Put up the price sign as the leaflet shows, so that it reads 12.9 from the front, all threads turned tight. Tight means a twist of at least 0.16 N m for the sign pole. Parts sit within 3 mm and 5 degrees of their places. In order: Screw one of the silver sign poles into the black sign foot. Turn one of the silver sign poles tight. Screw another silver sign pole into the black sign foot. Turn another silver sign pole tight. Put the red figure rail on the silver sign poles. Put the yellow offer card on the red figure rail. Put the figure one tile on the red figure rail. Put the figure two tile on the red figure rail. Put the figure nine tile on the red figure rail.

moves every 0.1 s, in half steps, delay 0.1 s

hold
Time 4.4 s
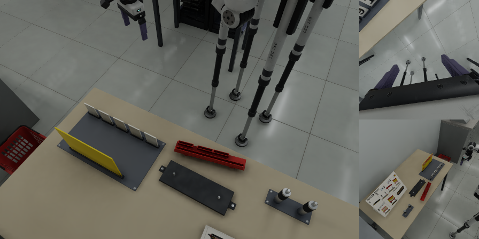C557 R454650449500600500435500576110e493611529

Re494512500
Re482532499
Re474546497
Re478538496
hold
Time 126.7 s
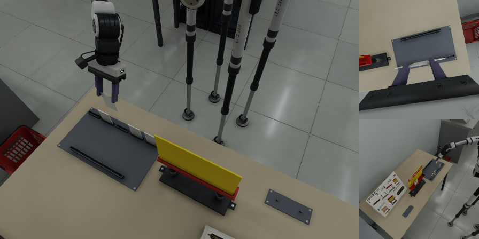C557 R440655371480591463412500548051e426592482

R605494433
R604496435
R604498435e516506384
R603498432e520526379
R603500430e530520382
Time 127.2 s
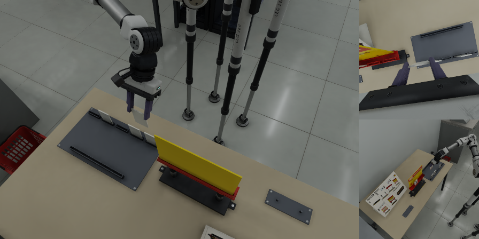C557 R468654353480591463412500548051e427591452

R604504428e546504382
R600506427e555502388
R594508428
R587510430
R573512437
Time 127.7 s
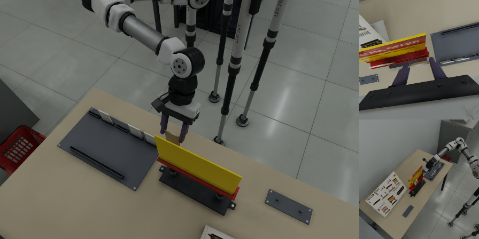C557 R494656334480591464412500548051e439594421

R556512445
R536512458
R523510469
R510506484
R503502495
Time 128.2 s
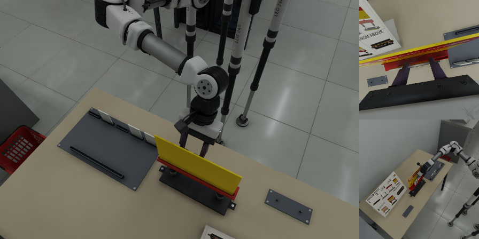C557 R506659322480591463412500548051e451597406

hold
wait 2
R501506502500500500509
R503514505
R503518503
R502516501
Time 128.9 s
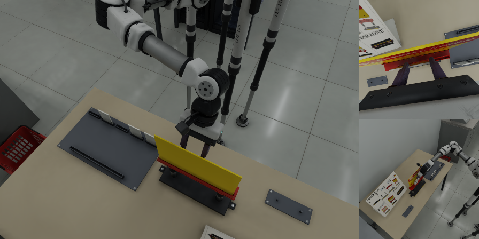C557 R506660322480591463412500548051e451598405

R500514500
R500514500500500500509
R500514500
R500512500500500500509
R499508502
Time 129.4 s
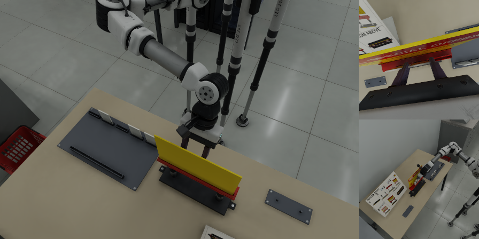C557 R506664322480591463412500548052e451599405

hold
R500500500
hold
R500500500499500502510
hold
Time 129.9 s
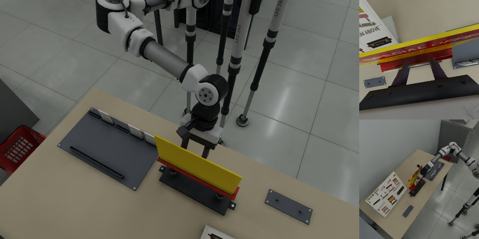C557 R506665322480591463412500548058e451600405

hold
hold
hold
R500502500500500500497
hold
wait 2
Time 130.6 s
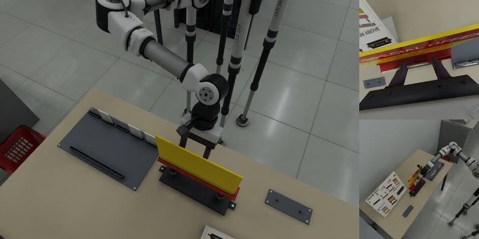C557 R506665322480591463412500548061e451600405

hold
R500500500502500501497
hold
R500498500500500500497
hold
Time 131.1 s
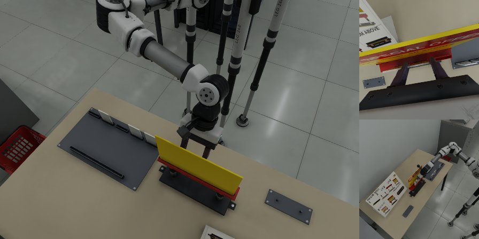C557 R506665322480591463412500548055e452600404

R500500500500500500503
hold
hold
hold
hold
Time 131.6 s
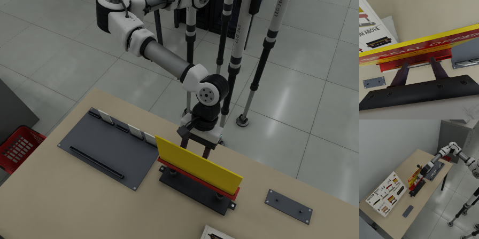C557 R506665322480591463412500548055e452600404

hold
R500486500
R500474500
R498466501
R492468506
R478474521
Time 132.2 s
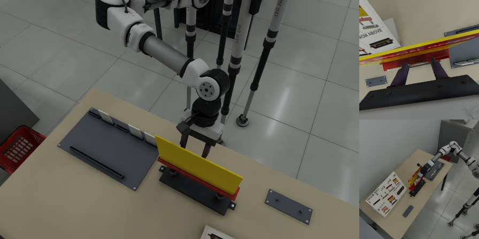C557 R506660323480591463412500548055e452597405

R460486541
R441504559
R430522570e434510576
R422538576
R419546580501500498508
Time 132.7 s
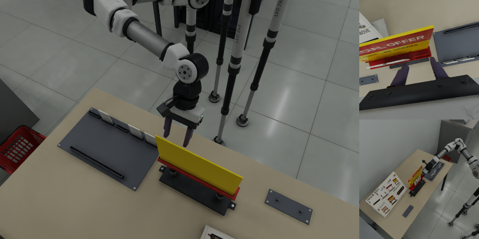C557 R492660337480591463412500548055e441596418

R418550582
R420554582
R421558580500500500500
R421558578
R423560573
